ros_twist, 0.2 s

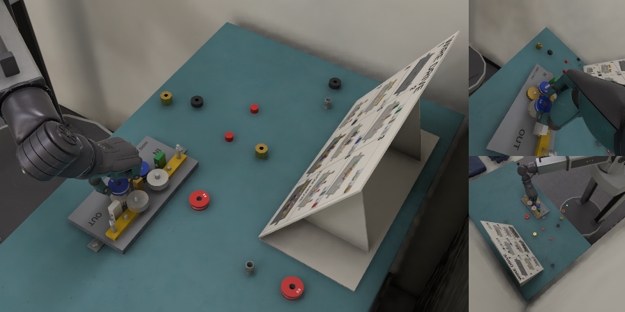R 648 -94 65, 0 0 -100, -7 100 0, 13, tips 15 24 122, 15 70 123, 7 32 69, -8 29 64, -17 31 56. Base. Camera 1211 -422 890, -41 48 -77, 75 66 1

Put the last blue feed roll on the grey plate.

twist: {linear: {x: -0.002, y: 0.001, z: -0.023}, angular: {x: 0.00, y: 0.00, z: 0.00}}
gripper: {position: 0.000}
thumb: {thumb_x: 0.000, thumb_y: 0.000, thumb_z: 0.000}
index: {index_x: 0.000, index_y: 0.000, index_z: 0.000}
middle: {middle_x: 0.000, middle_y: 0.000, middle_z: 0.000}
ring: {ring_x: 0.000, ring_y: 0.000, ring_z: 0.000}
little: {little_x: 0.000, little_y: 0.000, little_z: 0.000}
cmd_vel: {linear: {x: 0.000, y: 0.000}, angular: {z: 0.00}}
